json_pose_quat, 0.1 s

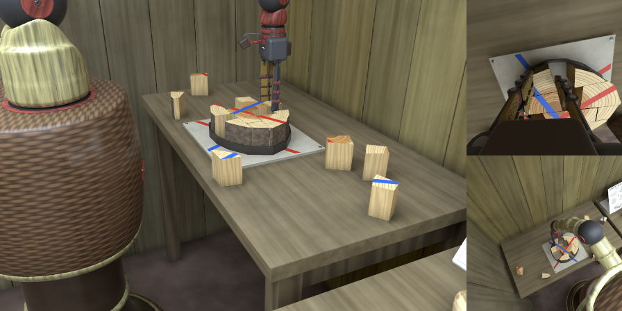R 561 225 89, 0 -1 -100, 9 -100 1, 43. Base. Camera 258 -904 497, 15 88 -44, 98 -17 -1
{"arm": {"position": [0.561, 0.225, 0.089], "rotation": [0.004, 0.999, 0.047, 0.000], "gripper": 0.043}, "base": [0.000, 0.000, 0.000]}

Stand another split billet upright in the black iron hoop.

{"arm": {"position": [0.561, 0.226, 0.088], "rotation": [0.005, 0.999, 0.047, 0.000], "gripper": 0.058}}
